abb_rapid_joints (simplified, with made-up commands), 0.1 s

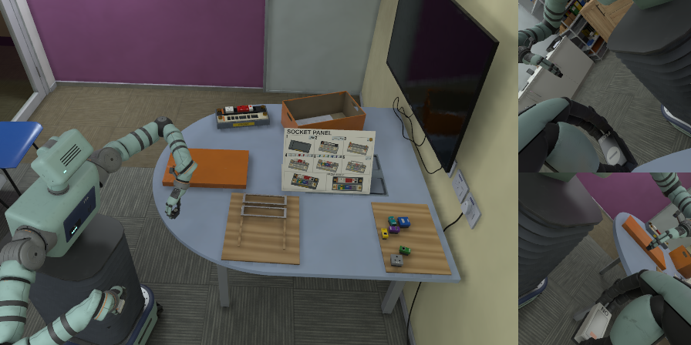R joints 37 72 -15 125 138 -96 -19, 379 -221 132, 0 0 -100, -17 99 0, 38, tips 12 13 104, 20 63 105, 5 63 105. L joints 50 86 -36 125 140 -78 -33, 381 219 132, 0 0 -100, 17 98 0, 38, tips 13 -14 104, 19 -65 105, 5 -65 105. Torso joints 161. Base. Camera 1015 -778 1419, -20 70 -68, 96 28 2
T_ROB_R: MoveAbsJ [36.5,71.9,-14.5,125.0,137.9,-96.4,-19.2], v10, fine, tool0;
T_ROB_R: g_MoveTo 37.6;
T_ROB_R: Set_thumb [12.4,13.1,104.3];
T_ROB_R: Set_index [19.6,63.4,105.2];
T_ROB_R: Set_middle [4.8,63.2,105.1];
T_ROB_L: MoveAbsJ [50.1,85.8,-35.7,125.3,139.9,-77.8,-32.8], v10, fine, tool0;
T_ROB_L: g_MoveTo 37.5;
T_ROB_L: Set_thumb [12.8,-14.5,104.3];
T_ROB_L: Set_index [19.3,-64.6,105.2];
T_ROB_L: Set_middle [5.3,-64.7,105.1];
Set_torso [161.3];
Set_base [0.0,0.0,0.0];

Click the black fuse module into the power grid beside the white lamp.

T_ROB_R: MoveAbsJ [36.6,71.9,-14.6,124.8,137.9,-96.5,-19.2], v400, fine, tool0;
T_ROB_R: g_MoveTo 22.7;
T_ROB_R: Set_thumb [15.2,50.2,90.4];
T_ROB_R: Set_index [17.7,43.9,100.1];
T_ROB_R: Set_middle [4.4,43.8,98.0];
T_ROB_L: MoveAbsJ [50.2,85.7,-35.8,125.1,139.9,-77.9,-32.7], v300, fine, tool0;
T_ROB_L: g_MoveTo 22.9;
T_ROB_L: Set_thumb [16.0,-50.9,90.2];
T_ROB_L: Set_index [17.8,-44.6,100.3];
T_ROB_L: Set_middle [4.6,-44.7,98.1];
Set_base [-46.6,43.6,-2.2];
